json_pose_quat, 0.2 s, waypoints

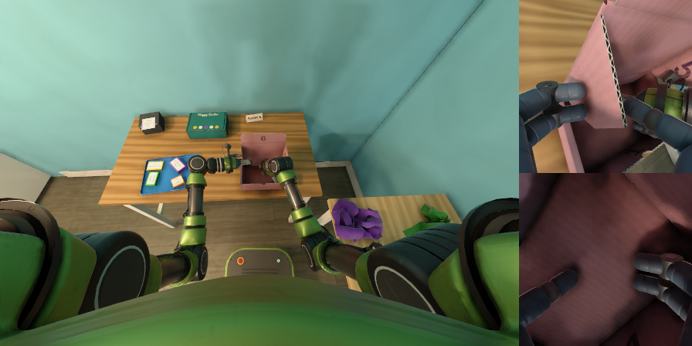R 538 -53 7, 5 -5 -100, -69 -72 0, 52, tips 0 -35 133, 12 34 134, -12 34 134. L 565 68 153, 61 -53 -58, -39 -85 37, 33, tips 0 25 129, 12 -27 131, -12 -25 131. Base. Head 0 61. Camera 95 1 848, 49 0 -87, 0 -100 0
{"right": {"position": [0.538, -0.053, 0.007], "rotation": [0.015, 0.928, -0.371, 0.034], "gripper": 0.052, "thumb": [0.000, -0.035, 0.133], "index": [0.012, 0.034, 0.134], "middle": [-0.012, 0.034, 0.134]}, "left": {"position": [0.565, 0.068, 0.153], "rotation": [0.256, 0.882, -0.109, 0.380], "gripper": 0.033, "thumb": [0.000, 0.025, 0.129], "index": [0.012, -0.027, 0.131], "middle": [-0.012, -0.025, 0.131]}, "base": [0.000, 0.000, 0.000], "head": [0.000, 1.060]}

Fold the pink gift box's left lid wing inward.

{"right": {"position": [0.534, -0.055, -0.006], "rotation": [0.030, 0.928, -0.371, 0.027], "gripper": 0.058, "thumb": [0.000, -0.041, 0.136], "middle": [-0.012, 0.033, 0.135]}, "left": {"position": [0.580, 0.032, 0.152], "rotation": [0.312, 0.841, -0.066, 0.436], "gripper": 0.029, "thumb": [0.000, 0.022, 0.128], "index": [0.012, -0.022, 0.130], "middle": [-0.012, -0.023, 0.130]}, "head": [-0.003, 1.060]}
